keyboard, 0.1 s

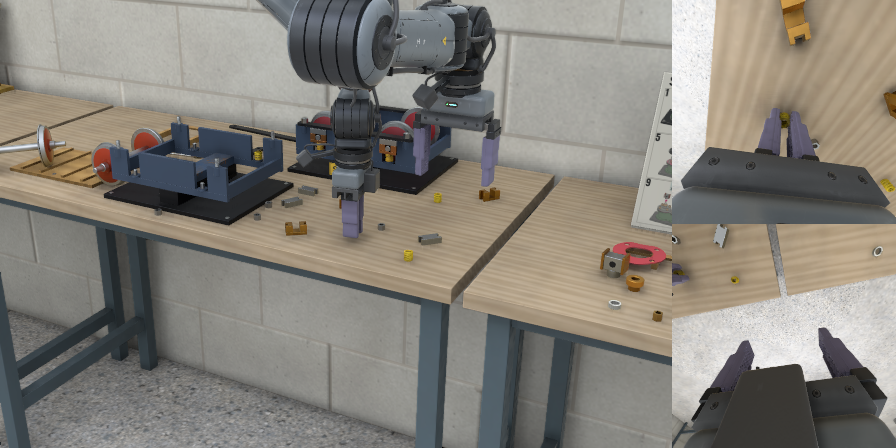R 175 428 1215, 0 100 0, 88 0 -48, 94. L 28 618 1441, 0 100 -1, 31 1 95, 14. Base. Camera 638, 0 39 92, 100 0 0

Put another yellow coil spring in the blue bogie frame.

L> a6 r16 w3 x3
